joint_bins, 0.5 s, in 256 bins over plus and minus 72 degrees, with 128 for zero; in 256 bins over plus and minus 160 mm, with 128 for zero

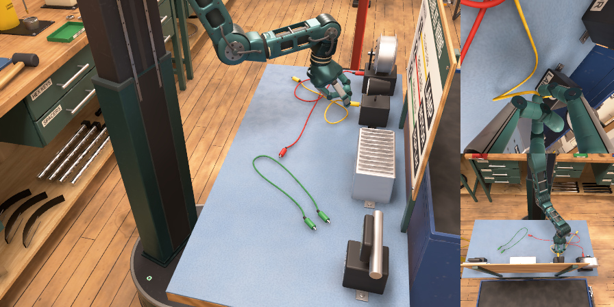R joints -44 17 82 2 -103 28, 433 298 52, 55 16 -82, 79 24 57, 17, tips 0 29 104, 9 5 149, -9 5 148. Torso joints 821. Base. Camera 772 -784 779, -45 63 -64, 84 54 -6

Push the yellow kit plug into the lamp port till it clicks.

129 132 120 128 131 126 3 128 128 128 128 128 128 128 128 128 128 128 128 128
